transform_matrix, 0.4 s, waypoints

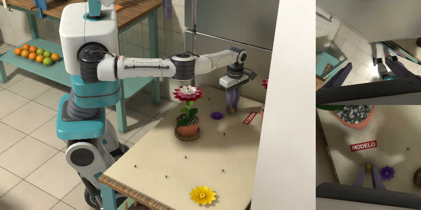R 601 -108 850, 0 -1 -100, -86 -51 1, 23. L 378 287 1155, 0 0 -100, 0 -100 0, 128. Base. Camera 145 -1532 1890, 8 82 -57, 99 -12 -3
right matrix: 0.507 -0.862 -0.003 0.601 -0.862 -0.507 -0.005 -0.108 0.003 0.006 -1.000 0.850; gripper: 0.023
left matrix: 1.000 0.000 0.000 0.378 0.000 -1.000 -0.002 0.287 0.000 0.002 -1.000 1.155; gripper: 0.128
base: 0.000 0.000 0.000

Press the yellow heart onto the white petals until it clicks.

right matrix: 0.506 -0.862 -0.002 0.542 -0.862 -0.506 -0.004 -0.145 0.003 0.004 -1.000 0.974; gripper: 0.013
